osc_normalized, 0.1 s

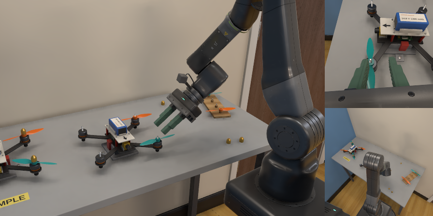R 389 204 93, 12 77 -63, 99 -4 15, 34. Camera -379 734 624, 74 -51 -45, -56 -83 3

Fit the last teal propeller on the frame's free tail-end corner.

[0.070, -0.118, 0.010, -0.121, -0.170, 0.231, 0.38]
